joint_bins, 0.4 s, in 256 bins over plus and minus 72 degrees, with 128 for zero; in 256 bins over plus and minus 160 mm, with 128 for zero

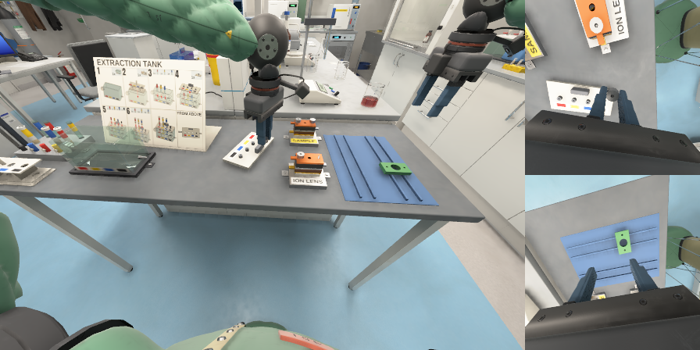R joints -40 114 58 116 -67 95 -45, 629 -394 201, 0 0 -100, -100 0 0, 60. L joints 129 32 -112 124 -62 74 145, 560 28 131, 0 1 -100, -89 45 1, 21. Torso joints 490. Base. Camera 142 3 390, 72 5 -69, 7 -100 0

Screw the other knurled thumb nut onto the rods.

128 128 128 128 128 128 128 138 125 106 133 116 132 124 136 30 128 128 128 128
